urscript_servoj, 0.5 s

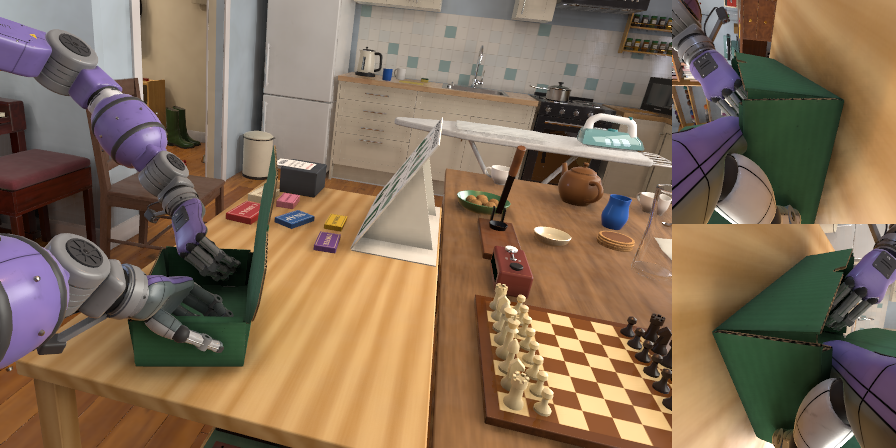R joints 70 49 -81 110 0 -40 -1, 532 -128 816, 75 -28 -61, 27 96 -11, 10, tips 11 36 122, 21 62 124, 4 60 124, -13 60 122. L joints 99 42 -115 85 10 13 -1, 572 86 814, 73 -24 -64, 30 95 -1, 8, tips 13 -31 125, 21 -56 123, 4 -54 124, -12 -53 121. Torso joints 437. Base. Camera 472 -700 1230, 33 87 -36, 94 -32 11
servoj([1.2166, 0.8576, -1.4106, 1.9197, -0.0049, -0.6899, -0.0251]) # right
rq_move(228) # right
set_thumb([0.011, 0.036, 0.122]) # right
set_index([0.021, 0.062, 0.124]) # right
set_middle([0.004, 0.060, 0.124]) # right
set_ring([-0.013, 0.060, 0.122]) # right
servoj([1.7357, 0.7406, -2.0002, 1.4811, 0.1741, 0.2219, -0.0143]) # left
rq_move(232) # left
set_thumb([0.013, -0.031, 0.125]) # left
set_index([0.021, -0.056, 0.123]) # left
set_middle([0.004, -0.054, 0.124]) # left
set_ring([-0.012, -0.053, 0.121]) # left
set_torso([0.437])
set_base([0.000, 0.000, 0.0000])

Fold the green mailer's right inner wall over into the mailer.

servoj([1.1930, 0.9282, -1.3896, 1.8450, -0.0378, -0.3023, -0.0178]) # right
rq_move(208) # right
set_thumb([0.011, 0.032, 0.122]) # right
set_index([0.021, 0.066, 0.125]) # right
set_middle([0.004, 0.064, 0.124]) # right
set_ring([-0.013, 0.063, 0.122]) # right
servoj([1.6656, 0.7556, -1.9134, 1.4497, 0.1893, 0.3138, -0.0494]) # left
rq_move(214) # left
set_thumb([0.013, -0.027, 0.124]) # left
set_index([0.021, -0.059, 0.124]) # left
set_middle([0.004, -0.057, 0.125]) # left
set_ring([-0.012, -0.057, 0.121]) # left
set_base([0.000, 0.000, 0.0002])
